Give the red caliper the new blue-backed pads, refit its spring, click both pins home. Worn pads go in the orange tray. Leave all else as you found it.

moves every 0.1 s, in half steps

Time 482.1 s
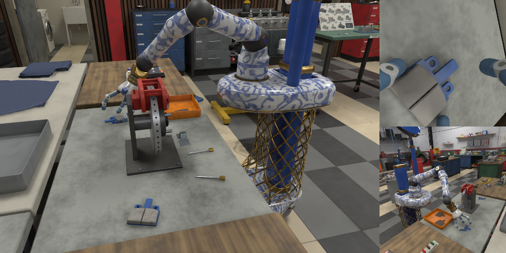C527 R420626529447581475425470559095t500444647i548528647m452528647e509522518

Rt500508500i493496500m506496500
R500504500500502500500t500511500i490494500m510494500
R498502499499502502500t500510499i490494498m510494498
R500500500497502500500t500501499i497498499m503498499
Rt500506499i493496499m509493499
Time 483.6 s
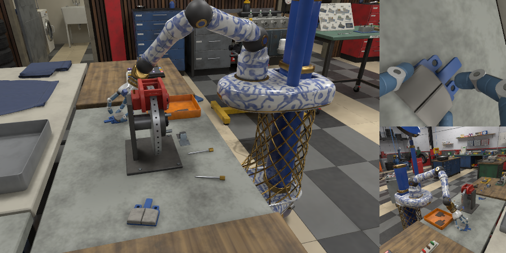C527 R420627529447581474426471561063t500454647i523513643m461526647e509523518

Rt500513498i503502501m510483497
Rt500518496i493496497m519481494
Rt500519496i490494496m520481494
R500494500500504500500
R503486500500510500500i497498500
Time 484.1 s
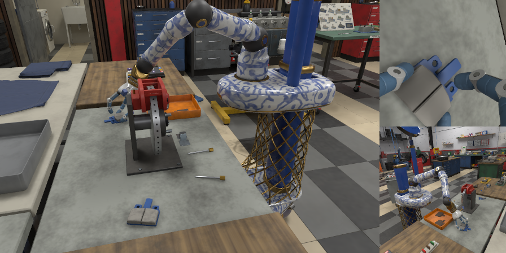C527 R420627529447581475426471561062t500454646i520512642m460525647e509523518

R506486499500522500500
R511492498501536498500t500513498i506503502m514482496
R512494496500544497500t500510499i509505503m509485498
R515496496500548500500t500511498m510485497
R516498499500550500500t500517497i498499499m517481495
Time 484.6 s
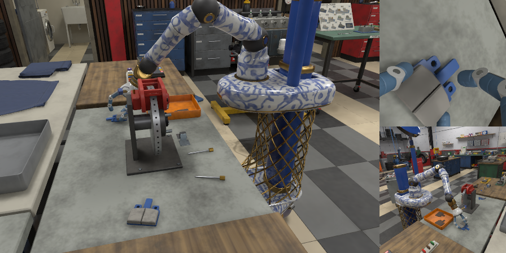C527 R422625529442581494451471582067t500453647i526515644m459525647e515518513

R514502498501550498500t500518496i493496497m520480493
R510500500500550500500e467450582
R507490497499548502500m520480494
R510488497499548502500t500518497
R514496498500550500500
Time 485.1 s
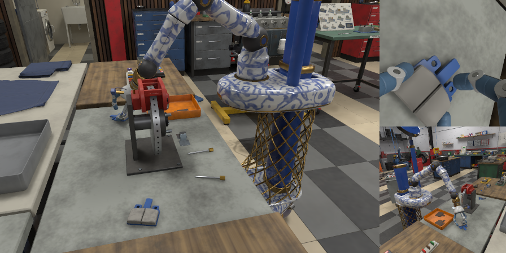C527 R426625529445581522495471596061t500454646i519511642m460525647e510510527

R514500498500550497500t500513498i505503502m513482496
R512500501500548497500t500510499i509505504m509485498
R513500499500548500500t500508499i511507503m506488498
R513500499500550500500t500513498i503502501m512485497
R510498500500550500500t500518496i493496497m521482494
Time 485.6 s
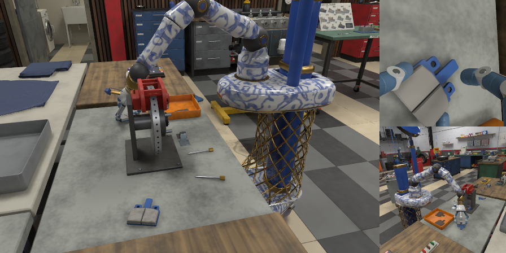C527 R430625529462581545539471587069t500453647i528516645m458524647e507517527

R510498500500548500500i490494497m522482494
R511500498500546500500t500518497
R510500500498542499500i497498499m519480494
R507504500498532499500
R504510501500518500500t500515497i503502501m515480495
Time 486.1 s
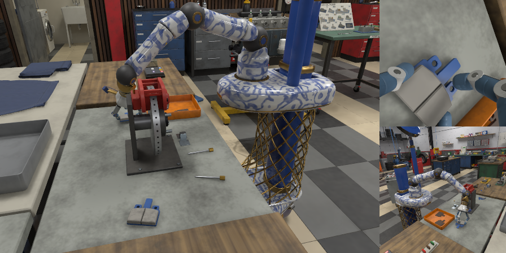C527 R433626529483581556571471564060t500454647i519511642m461526647e502527526

R500510500502508501500t500511498i507504502m510483497
Rt500508499i510506503m507486498
R500500500t500514498i503502501m513482496
Rt500518497i495497498m519480494
Ri492495497m520481494
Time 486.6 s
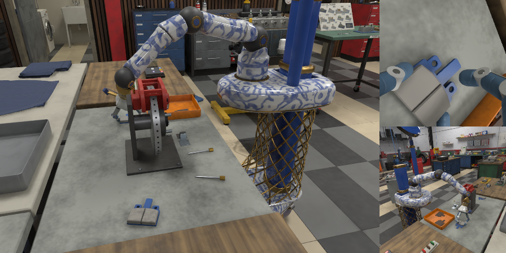C527 R433627529485581557573470562067t500453647i526515644m459524647e502529525

Rm520480494
hold
hold
Rt500516497i503502501m516481495
Rt500512498i508505503m511484497
Rt500509499i510506504m507487498
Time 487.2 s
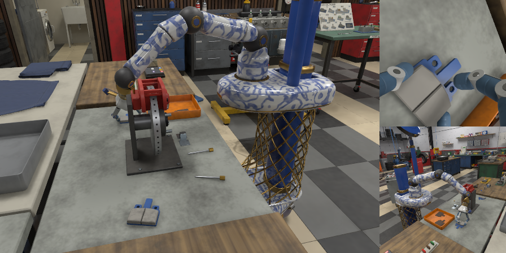C527 R433627529485581557573470562063t500453647i521512643m460525647e502529525

Rt500511499m509487498
R500500500t500510499i500500499m511490498
Rt500504500i497498499m504497500
R500500500499502502500t500499500i496498499m500501500
Ri499499501m499500500
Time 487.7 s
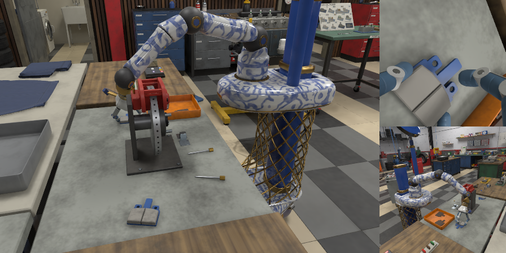C527 R433628529485581557573471562067t500453647i525515644m459526647e502529525

Rt500498500i501500502m498500500
Rt500498500i502501502m498500500
Rt500495500i508505502m495502500
Rt500492500i516510502m492503500
R500500500500502500500t500495500i518511501
Ri515509500m492502500
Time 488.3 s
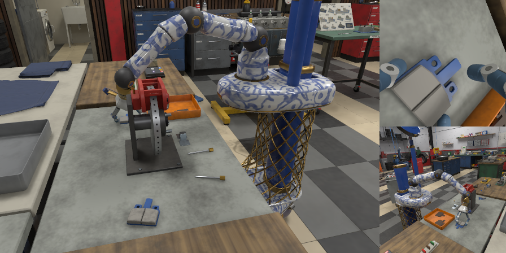C527 R433627529485581557574471561087t500444647i538522648m454528647e502529525

Ri509505499
R502498501i505503499m492501499
R502482501500496500500m492501499
R503464502500492500500t500503500i498499500m500498500
R508458506501474496500t500508500i492495500m510495500
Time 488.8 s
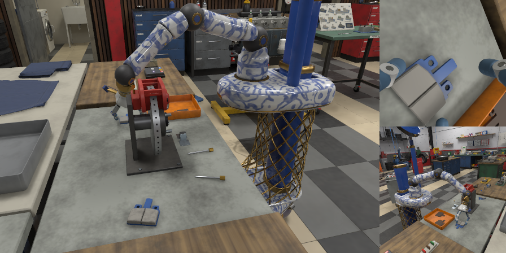C527 R433623529483581556572471563097t500445647i547527647m448529646e503525526

R516462509502456494500t500512499i490494498m511494500
R519474511502444494500t500510498i490494495m511495500
R522484511503436492500t500510494i490494491m511494495
R524492512503434492500t500510490i489493488m511494491
R522496513503434492500t500512488i490494491m511494488
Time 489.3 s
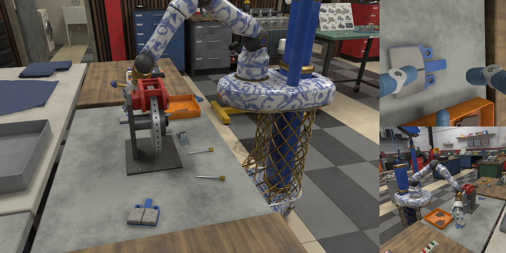C527 R438617532462582543528466590060t500461641i531518638m466520642e511505531

R521498515503434492500t500511491i491495494m510494490e532454517
R520498514503434492500i492496498m509495494
R516498512503434492500t500504499i495497499m508495498
R511498512503434492500t500503500i497498500
R508498513503434492500t500505500m503498500
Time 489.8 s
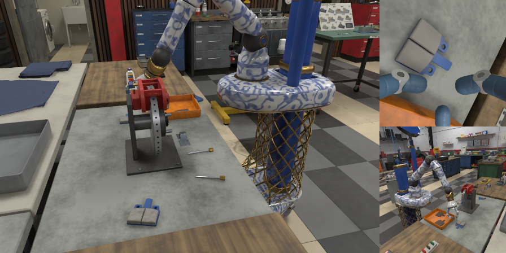C527 R442617534449584518472464589035t500472633i521512632m478513633e519495536

R508500513503436492500t500498500i494497497m505497497
R501498513503436492500t500503500i499500500m501500500
R494494513503434492500
R489494509503432492500
R484496508502432494500
